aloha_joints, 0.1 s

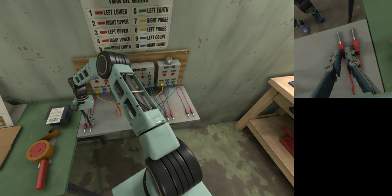R joints 2 69 30 69 -20 62 -134, 552 188 27, -27 13 -95, 36 93 2, 12. Torso joints 414. Camera -12 95 749, 58 -34 -74, -50 -87 0
[0.037, 1.203, 0.525, 1.201, -0.342, 1.076, -2.335, 0.08, 0.414]

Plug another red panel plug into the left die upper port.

[0.044, 1.179, 0.528, 1.218, -0.331, 1.077, -2.316, 0.00, 0.414]
